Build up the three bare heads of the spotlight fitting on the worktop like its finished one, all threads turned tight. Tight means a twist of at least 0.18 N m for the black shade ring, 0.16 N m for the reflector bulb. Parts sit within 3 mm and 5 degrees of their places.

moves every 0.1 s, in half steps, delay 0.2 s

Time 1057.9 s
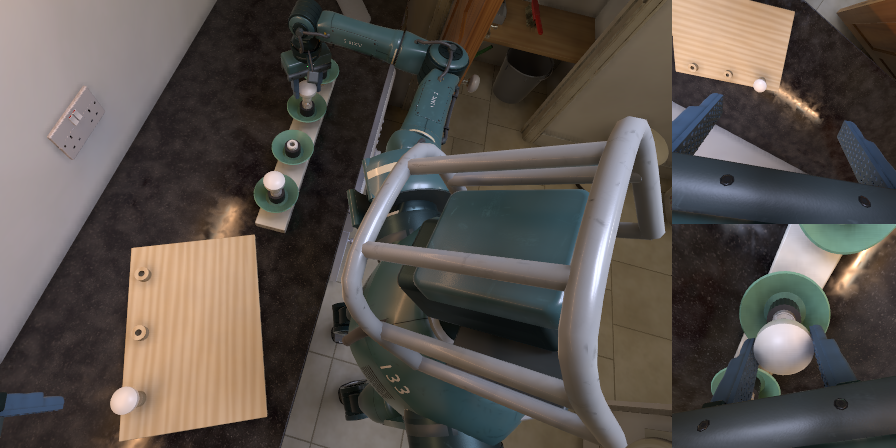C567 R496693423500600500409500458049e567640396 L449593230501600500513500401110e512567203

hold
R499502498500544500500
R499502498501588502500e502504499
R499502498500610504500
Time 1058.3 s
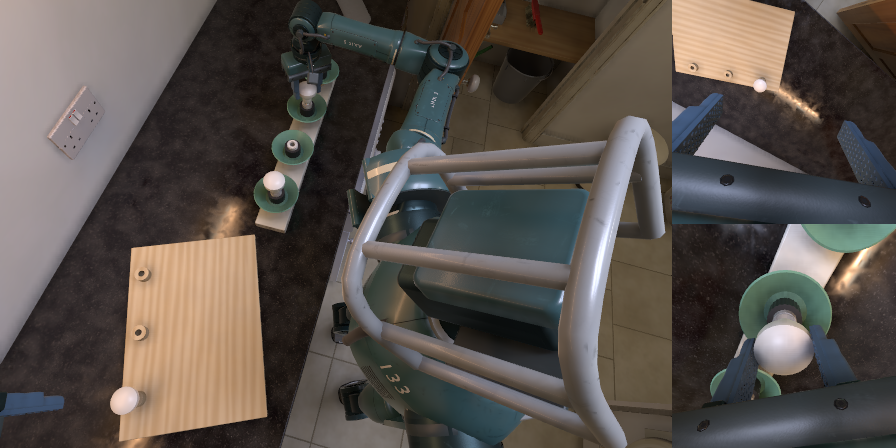C567 R496694423500600500408500461049e567640396 L449593230501600500513500401110e512567203

R499502498500612504500e502506499
R499500498500612504500
R499500498502612504500e502506499
R499500498502612504500
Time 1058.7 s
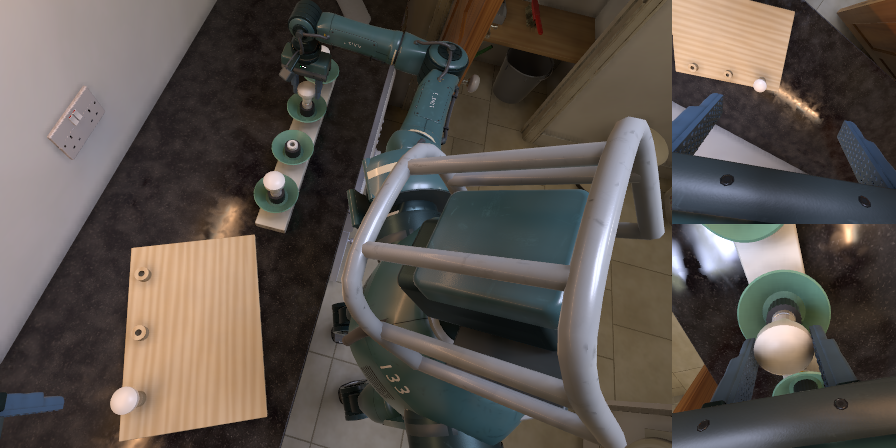C567 R496694423500600500407500538049e567641397 L449593230501600500513500401110e512567203

R499500498502612504500e499512498
R499500498503612505500
R499500498503610505500e504508498
R500500500502612504500
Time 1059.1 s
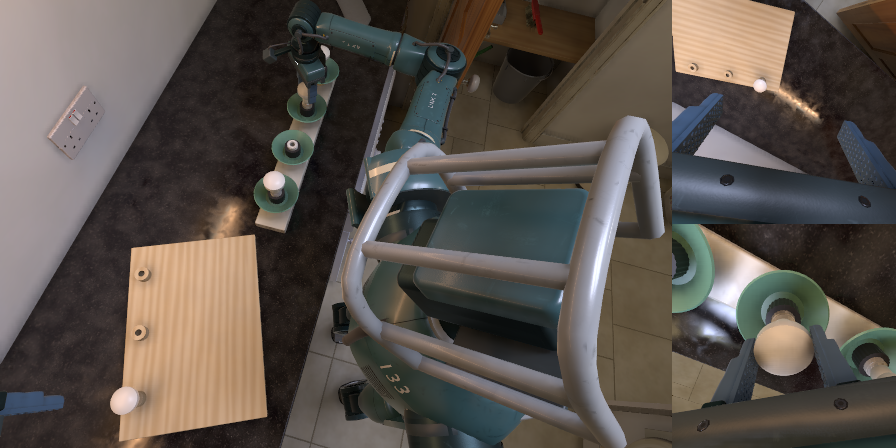C567 R496694423501600500464501593049e566642397 L449593231501600500513500401110e512567203

R500500500502614504500e504508498
R500500500502612504500
R500500500502610504500e499512498
R499500498501610502500
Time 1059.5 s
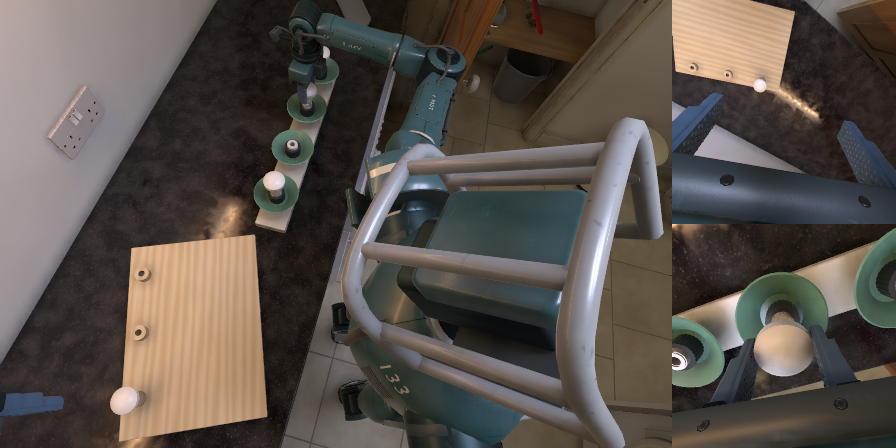C567 R496695423500600500534500594049e566643396 L449593230501600500513500401110e512568204

R499500498502610504500e504506498
R499500498502610504500e504506498
R501500497500612504500e499514498
R501500497500612504500
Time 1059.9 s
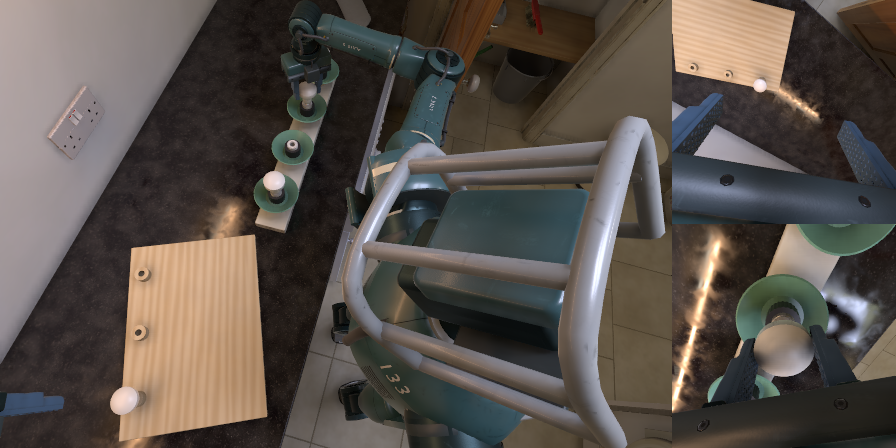C567 R496695423500600500595499531049e566644396 L449593230501600500513500401110e512567203

R502500499500610504500e499512498
R500500500502610504500
R500500500502608504500
R500500500502592504500e499512498
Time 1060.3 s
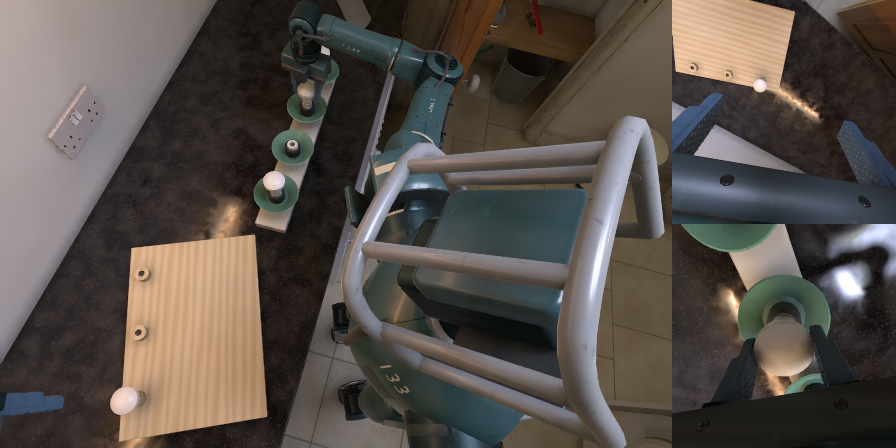C567 R496695423501600500588499452049e566646396 L449593230501600500513500401110e512567203

R500500500502572504500
R502500499501542502500
R502500499501514502511
R500500500501502502500
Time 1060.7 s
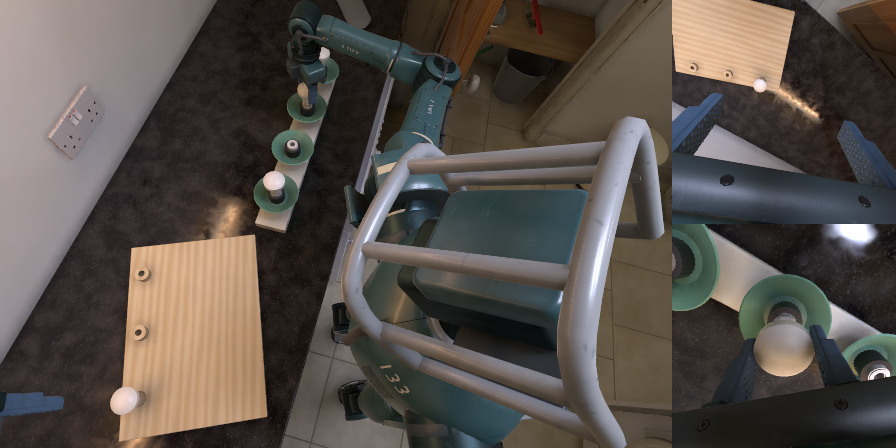C567 R496695423501600500544499410049e565648396 L449593230501600500513500401110e512567203

hold
hold
R500500500500492500500
R500500500499454498500
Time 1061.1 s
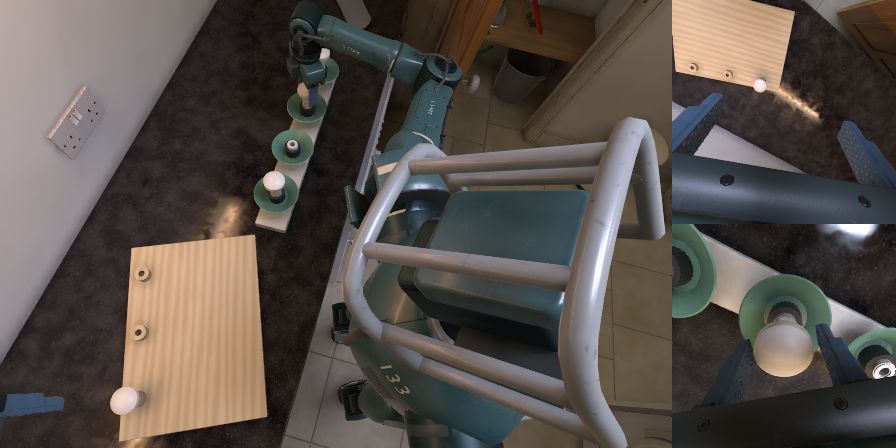C567 R496695423500600500542500409060e566648396 L449593230501600500513500401110e512567203

R500500500499414498500e503492501
R500498500499394498500
R500498500501392497500e500496500
R499500498501388497500
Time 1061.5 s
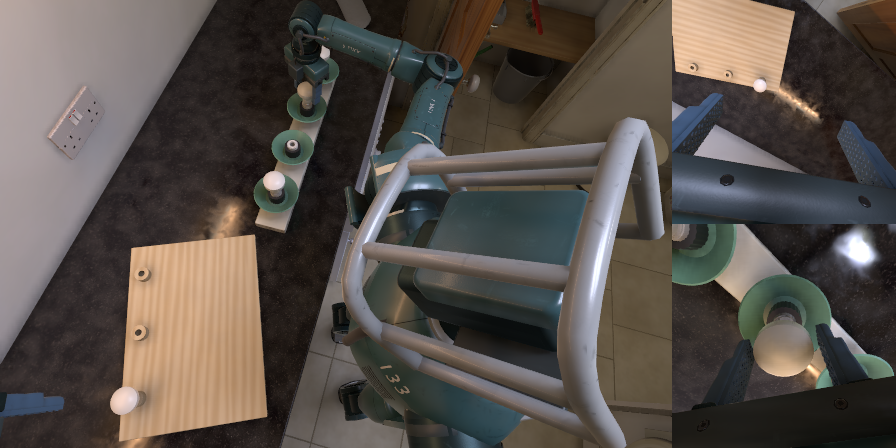C567 R496695423500600500575500434060e566647396 L449593230501600500513500401110e512568204

R500502500499388498500e500496500
R500500500498390496500
R500500500498390496500e503492501
R500500500501390497500e503492501
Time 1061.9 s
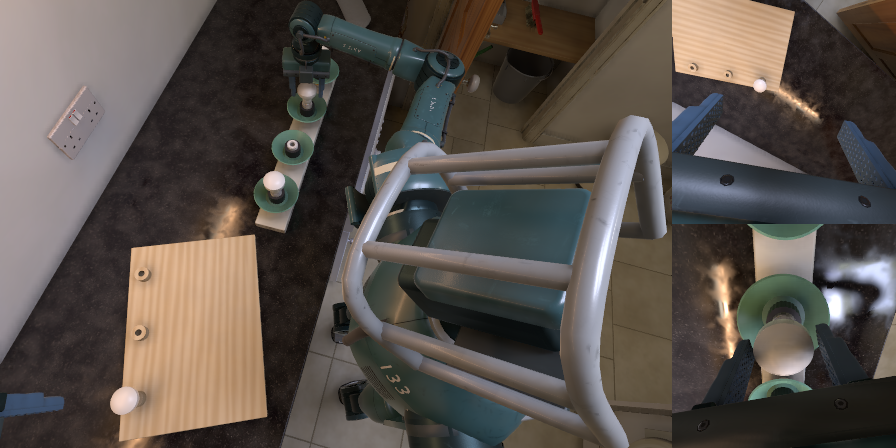C567 R496695423500600500600500509060e566645396 L449593230501600500513500401110e513567203

R500498500499390498500e500498500
R500498500499390498500
R500500500499388498500e498496501
R500500500500388496500
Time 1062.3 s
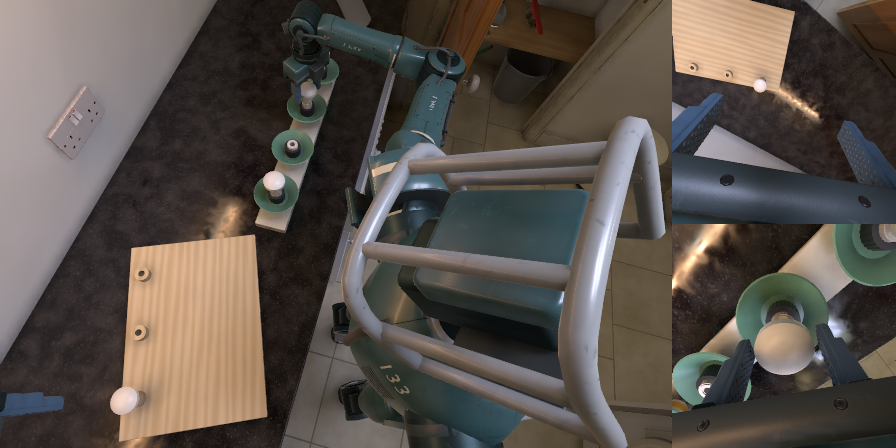C567 R496694423500600500562500578060e566644396 L449593230501600500513500401110e512567203

R500500500500390496500e496496502
R500500500499390498500
R500500500499390498500e500498500
R500498500498390496500
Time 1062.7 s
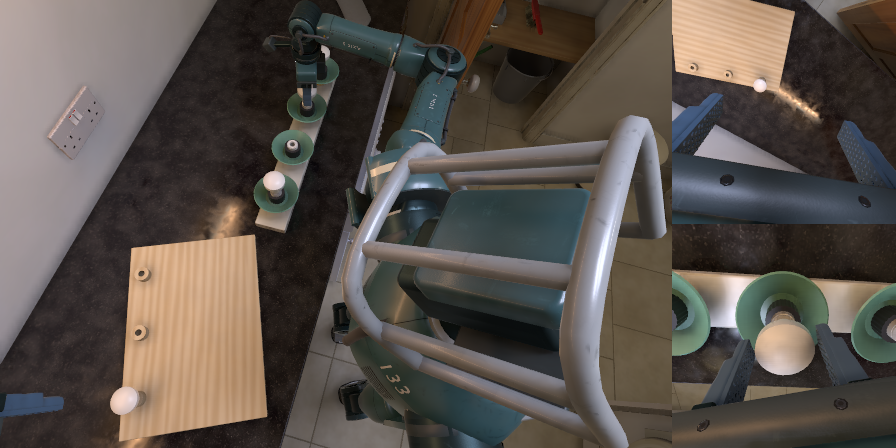C567 R496695423501600500495500600060e566642396 L449593230501600500513500401110e513567203

R500500500498390496500e496496502
R500500500499390498500
R500500500499388498500e500500500
R500500500500390496500
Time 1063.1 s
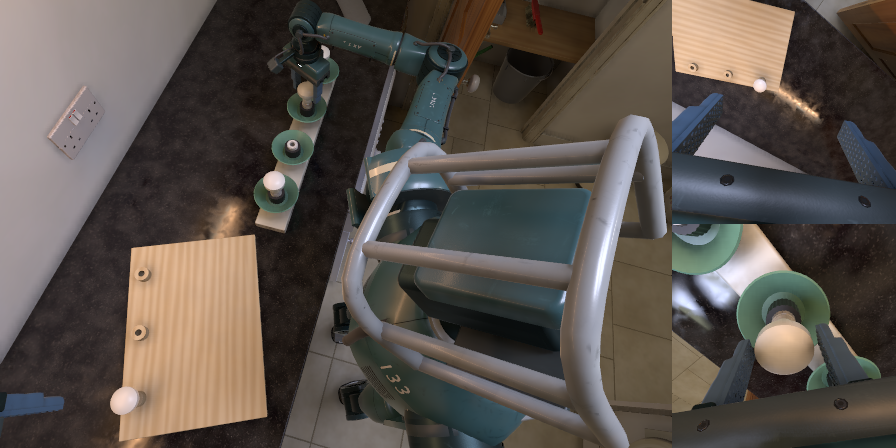C567 R496695423500600500418500557060e566641396 L449593230501600500513500401110e513567203

R500500500500394496500e496498502
R500500500499406498500
R500498500499428498486
R500498500499460498500
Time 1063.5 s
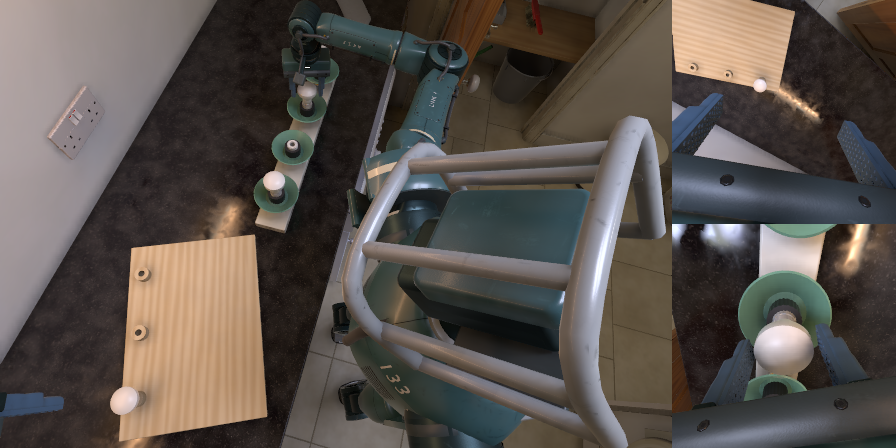C567 R496695423501600500400501491060e566640397 L449593230501600500513500401110e513567203

R500500500500484500500
hold
R500502500500508500500
R500502500501546502500e502504499
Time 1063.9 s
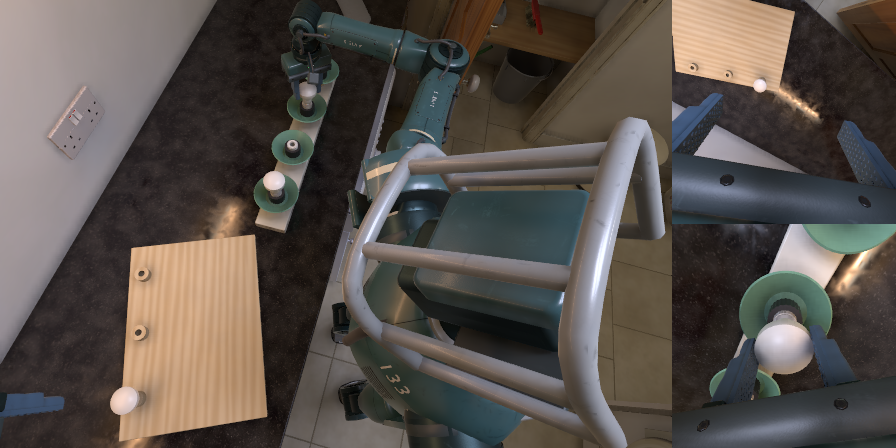C567 R496694423500600500410500457049e567639397 L449593230501600500513500401110e512567203

R500502500499586503500e502508499
R500502500500608504500
R500502500500612504500e502506499
R500502500502612504500e504508498
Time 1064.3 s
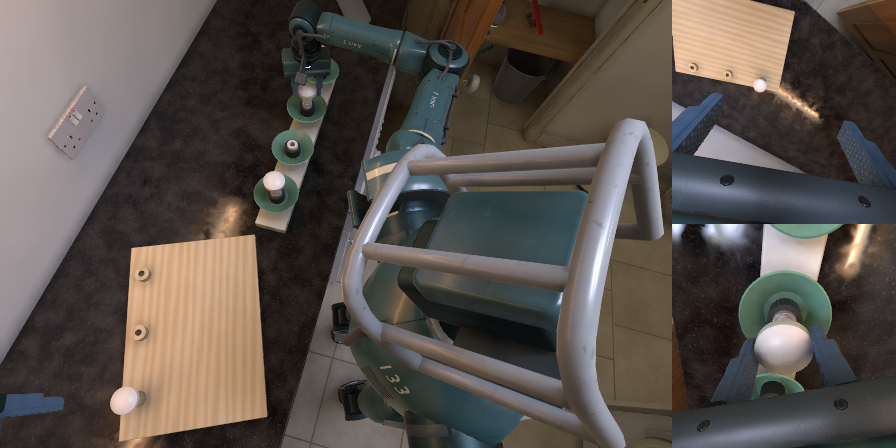C567 R496694423501600500400501497049e567640397 L449593230501600500513500401110e512568204

R500500500502610504500
R500500500502610504500e504506498
R500500500503612505500
R500500500503612505500e501514497
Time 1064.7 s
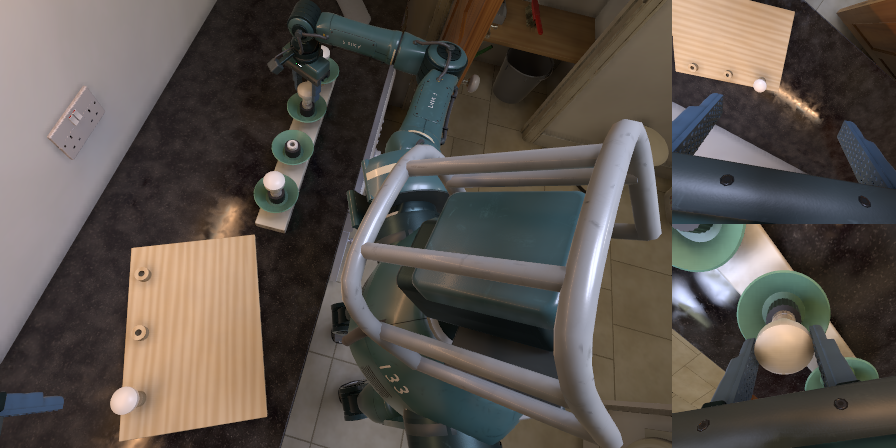C567 R496694423501600500430501571049e566641397 L449593230501600500513500401110e512568204

R500500500502612504500
R500500500502612504500
R502500499504610503500e504508498
R502500499504610503500
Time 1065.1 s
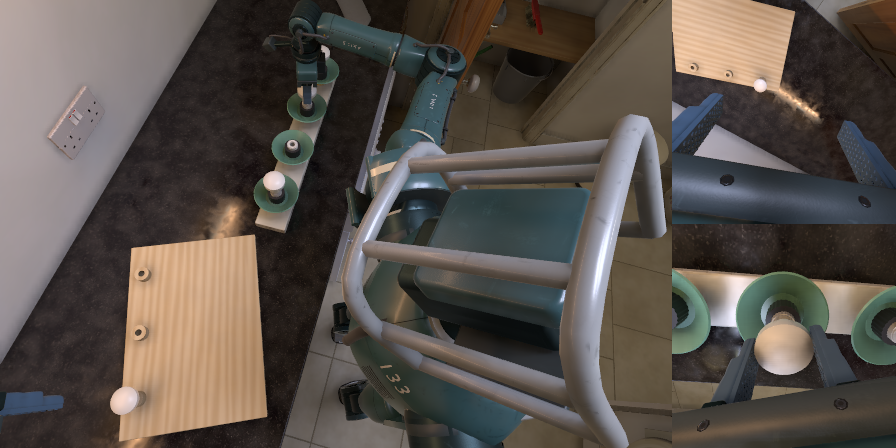C567 R496695423500600499504501600048e566642396 L449593230501600500513500401110e513567203

R502500499501612502500e499512498
R502500499501612502500
R501500497502612504500e502506499
R501500497502612504500
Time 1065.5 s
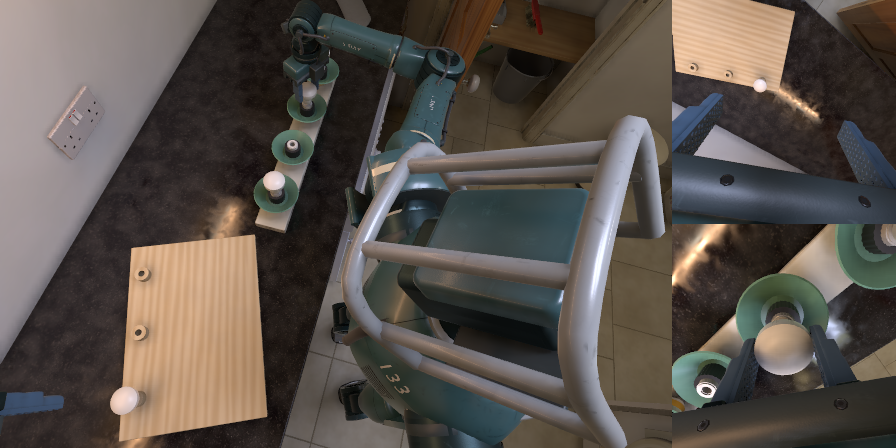C567 R496695423500600499575500566048e566644396 L449593230501600500513500401110e512567203

R501500497501610502500e497512499
R501500497499610503500
R501500497500610504500e501512497
R499500498502610504500
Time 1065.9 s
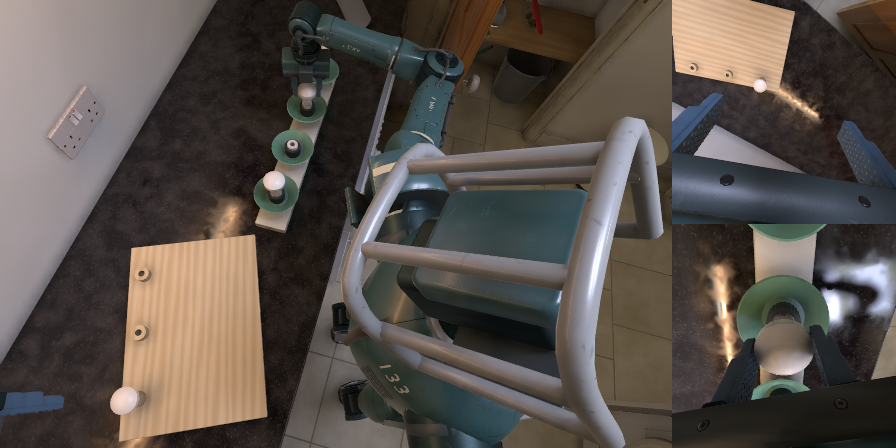C567 R496695423501600500600499501048e566645396 L449593230501600500513500401110e512568204

R499500498502608504500e499512498
R499500498502594504500
R499500498502572504500
R500500500501540502500
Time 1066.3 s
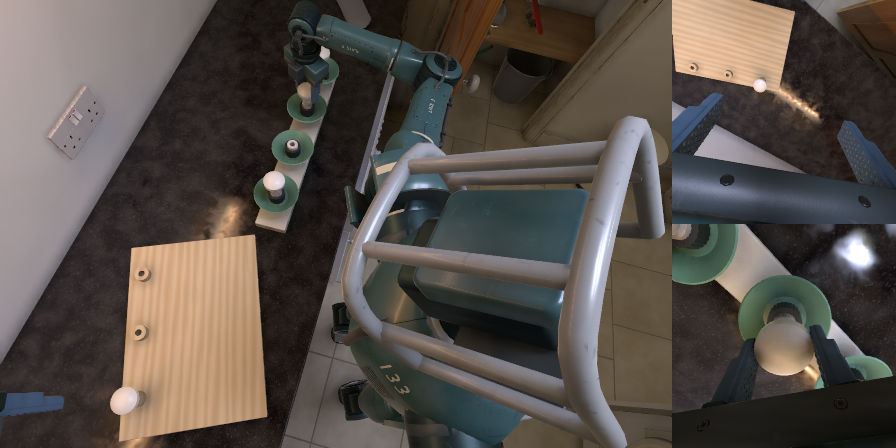C567 R496695423501600500564499423048e566647396 L449593230501600500513500401110e512567203

R500500500501514502500
hold
hold
R499498498501500502512
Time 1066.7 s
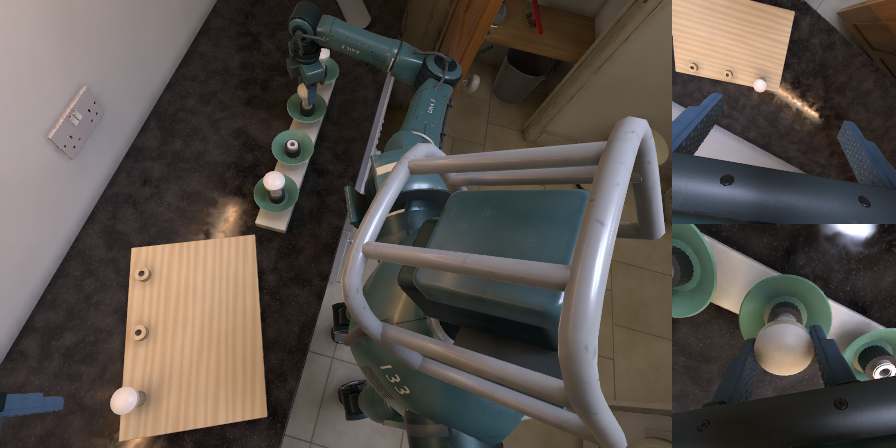C567 R496695423501600500542500409048e566647396 L449593230501600500513500401110e512567203

hold
hold
R500500500
R500500500500492500500
R500500500499452498500e500502500
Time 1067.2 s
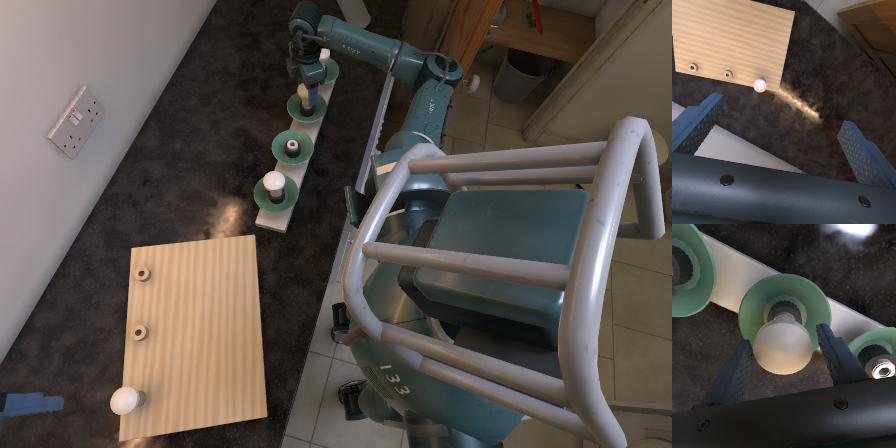C567 R496695423500600500542500409060e566647396 L449593230501600500513500401110e512567203

R500500500499410498500
R500500500499388498500e503492501
R500500500500384496500e498494501
R498500501500384496500
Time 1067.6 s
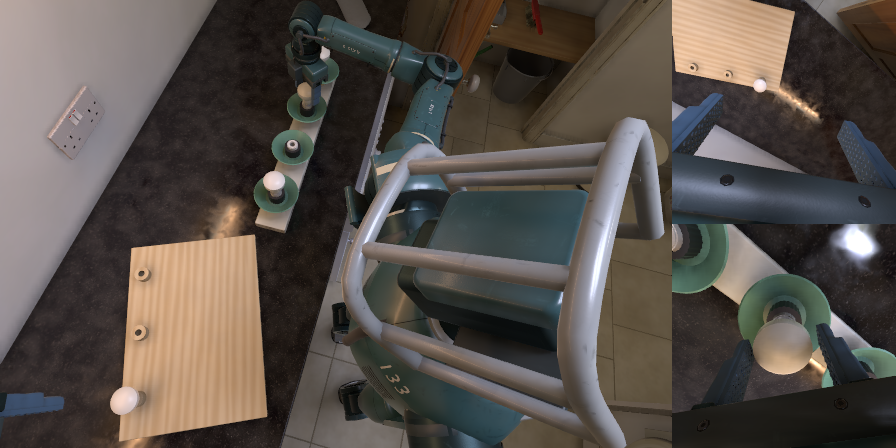C567 R496695423500600500570500428060e566647396 L449593230501600500513500401110e512568204

R498500501499384498500e503488501
R501500502499384498500e503492501
R502500499498382496500e500498500
R500500500498382496500
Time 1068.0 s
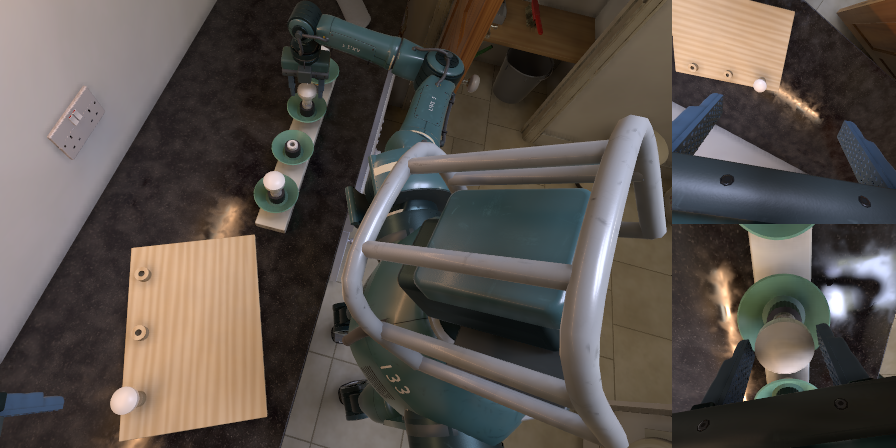C567 R496695423500600500600500504060e566645396 L449593230501600500513500401110e513567203

R500500500499382498500e504490500
R500500500499384498500e504494500
R500500500501384497500e498498501
R500500500500384496500
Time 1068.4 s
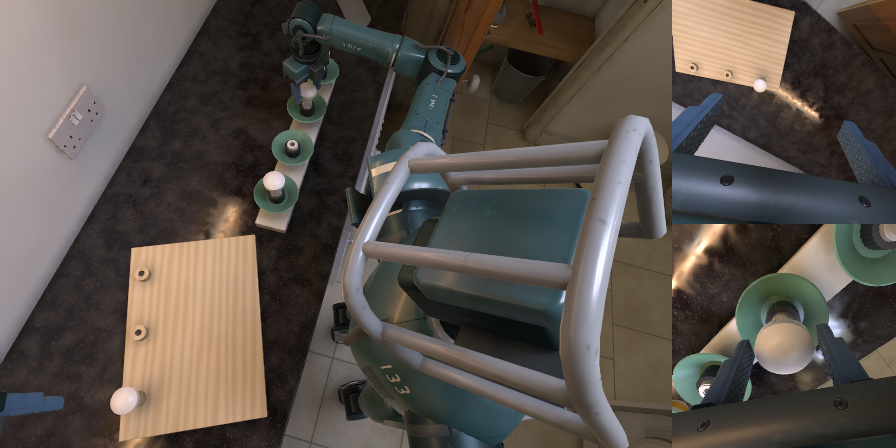C567 R496695423500600500570500571060e566643396 L449593230501600500513500401110e513567203

R500500500498384496500e498496501
R500500500498384496500
R500500500499386498500e500498500
R500500500499402498500
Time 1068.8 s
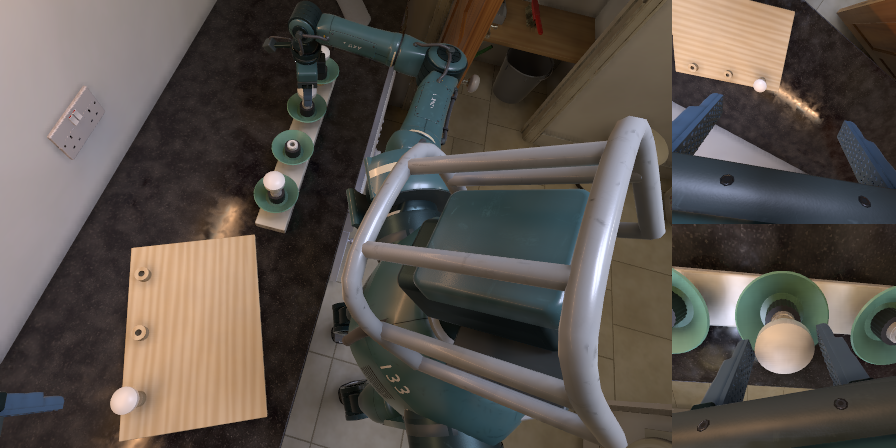C567 R496695423501600500483500598060e566642396 L449593230501600500513500401110e512567203

R500500500499424498486
R500500500499456498500
hold
hold
